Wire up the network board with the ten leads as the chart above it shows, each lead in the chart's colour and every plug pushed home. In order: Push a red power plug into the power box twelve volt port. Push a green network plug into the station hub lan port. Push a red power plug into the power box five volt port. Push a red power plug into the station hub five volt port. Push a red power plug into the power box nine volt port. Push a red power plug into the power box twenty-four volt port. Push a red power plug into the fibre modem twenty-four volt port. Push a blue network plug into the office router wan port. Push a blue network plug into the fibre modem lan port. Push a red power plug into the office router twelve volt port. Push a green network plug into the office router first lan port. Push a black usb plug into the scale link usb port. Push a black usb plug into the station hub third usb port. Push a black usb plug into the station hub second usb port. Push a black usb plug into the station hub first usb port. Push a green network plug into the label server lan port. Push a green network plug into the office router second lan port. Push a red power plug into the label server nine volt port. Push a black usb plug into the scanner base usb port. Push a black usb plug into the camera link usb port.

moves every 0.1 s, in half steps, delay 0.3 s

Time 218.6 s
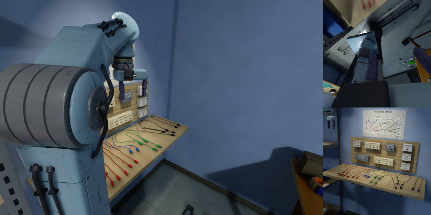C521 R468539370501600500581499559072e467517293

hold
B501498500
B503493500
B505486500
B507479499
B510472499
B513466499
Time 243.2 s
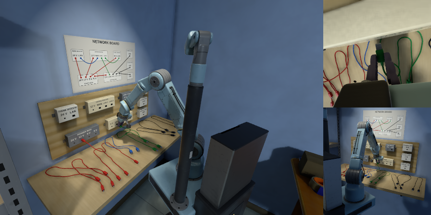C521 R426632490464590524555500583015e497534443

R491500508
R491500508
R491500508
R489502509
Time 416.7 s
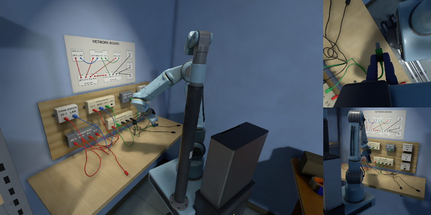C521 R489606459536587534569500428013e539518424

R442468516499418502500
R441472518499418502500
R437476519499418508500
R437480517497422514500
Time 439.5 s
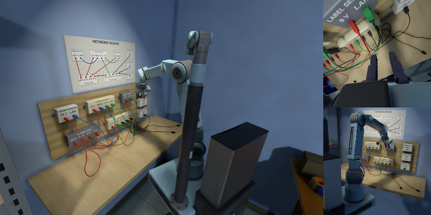C521 R462582505478590536587502549025e531519428

R594520508499564497500
R595522511499564497500
R594526515499564497500
R591532518501564498500
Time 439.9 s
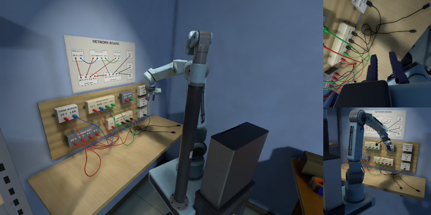C521 R484584506497591542600501503025e543517429

R587536518501564498500
R586540520499564497500
R582544521498562499500
R575550523500562500500e420512513
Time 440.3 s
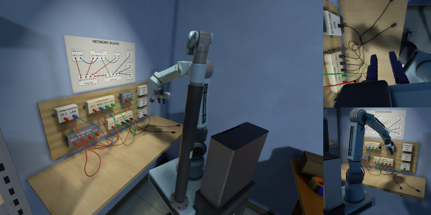C521 R504591509518591539590501456025e543517429

R570554525501564498500e399520523
R559560526499564497500
R554566527498562499500
R542574527500560500500
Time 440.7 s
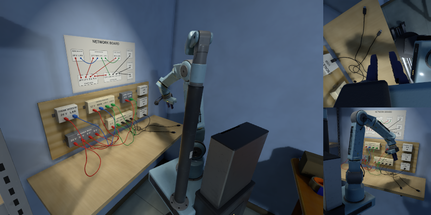C521 R522601514533591526559501419025e527520433

R532582525500560500500
R518594527500550500500
R506600525500536500500
R495602522500522500500
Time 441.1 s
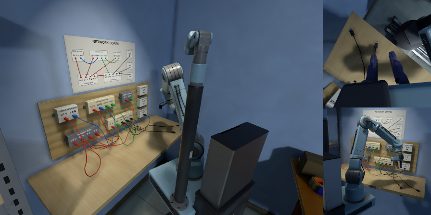C521 R533617520542591506515500401025e506531449

R487596519
R487576513
R489552507
R492530504
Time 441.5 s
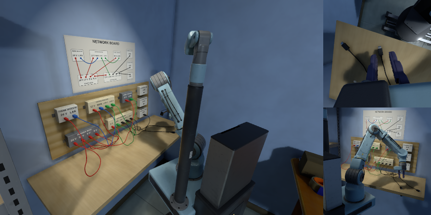C521 R534639525543590496490500400025e494545466

R495514503
R498504499
hold
R500500500
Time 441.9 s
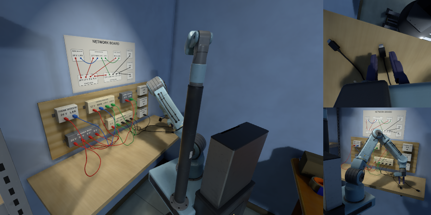C521 R532650527542591496491500400025e492550470

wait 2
R500506500
R503512499
R503524499
R500534500
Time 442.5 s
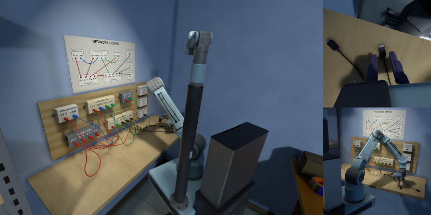C521 R532651527542591496491500400025e492550470

R499534502
R502528501
R500518500
R500508500500500500475
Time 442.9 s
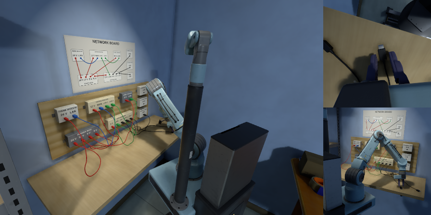C521 R532657527542591496491500400025e490554473

R500502500
hold
hold
hold
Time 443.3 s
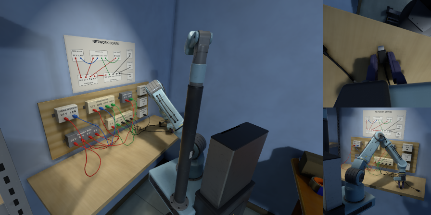C521 R532660527542591496491500400018e490555475

hold
hold
hold
R500490500502496501500
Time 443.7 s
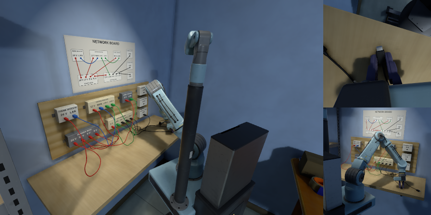C521 R532660527542591496491500400017e490555475

R498476499500490500500
R495454503500474500500
R490436505500454500500
R482430504500438500500
R472428509500428500500
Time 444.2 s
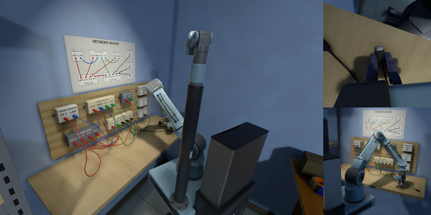C521 R531654527542591501502500400017e492551471

R465432511501424498500
R458436513502424501500
R451440513502426501500
R446444516500424500500
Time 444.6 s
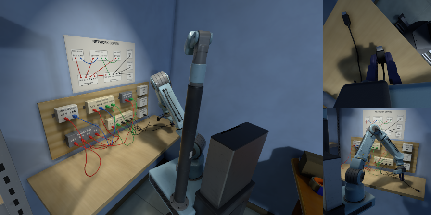C521 R526638529536591522552500414017e501537458

R439446518500424500500
R437450519502424501500
R434456520502424501500
R431462523500426500500
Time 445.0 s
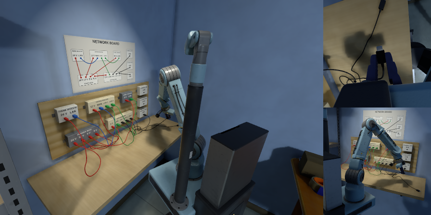C521 R513626532518591538590500457017e515527450

R430466525500426500500
R431472523499426502500
R431478523499428502500
R430482527499430502500
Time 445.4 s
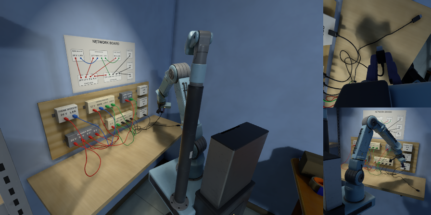C521 R498617537495591542599499513017e525525452

R429486529499430502500
R434492528499436502500
R437496530499450502500
R441500531500464500500
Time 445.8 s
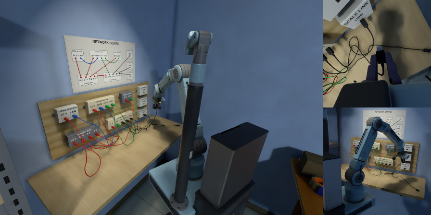C521 R483612543474591533578500563017e530527462

R451504528500478500500
R463504521
R479502512
R490502505
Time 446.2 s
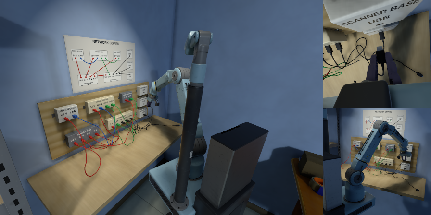C521 R470612549466591524556500583017e528533473

R497500503
R499500502
hold
hold
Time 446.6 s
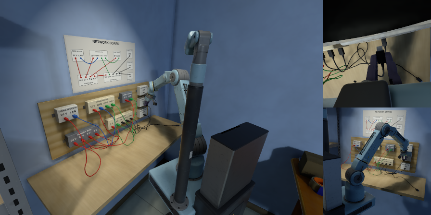C521 R467612551465591524556500583017e526535475

hold
R503500503500498500500
R504498508
R503498511
R501498511
R501500511
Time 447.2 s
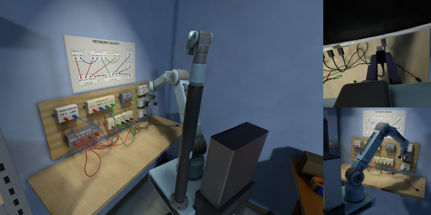C521 R468612552465591523555500583017e527535476

R501498511
R497498509
R493500508
R492500506
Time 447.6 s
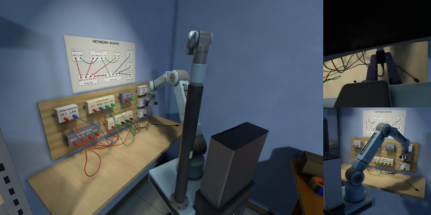C521 R468612555465591523555500583017e526536477

R490500505
R490500505
R489500507
R489500509
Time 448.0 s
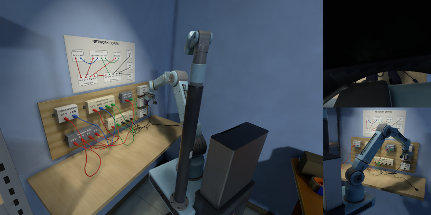C521 R466612556465591523555500583017e525538478

R485500512
R484500511
R483500513
R489500509
